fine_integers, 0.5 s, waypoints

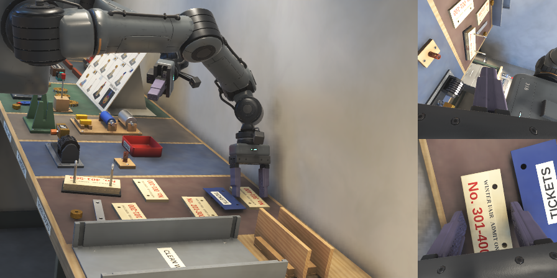R 594 -193 18, -3 -41 -91, -100 6 0, 66. L 413 97 187, -54 -77 -34, -20 -28 94, 0. Base. Camera -186 -1491 577, 43 86 -28, 90 -40 15
59425,-19304,1781,19257,-20370,4108,6582,41293,9656,18703,18511,-5830,-4029,0,0,0,0

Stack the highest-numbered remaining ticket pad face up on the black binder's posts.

59424,-19300,1784,19333,-20442,4126,1570,41268,9607,18715,18510,-5828,-4029,0,69,1,1
